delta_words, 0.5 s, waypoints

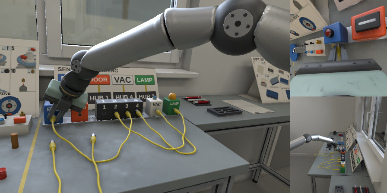R -267 251 570, -53 80 27, 84 43 34, 13. Camera 296, 2 27 96, 100 -9 0

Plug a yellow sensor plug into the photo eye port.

R left 5 up 1 away 9 tipaway 0 close 13
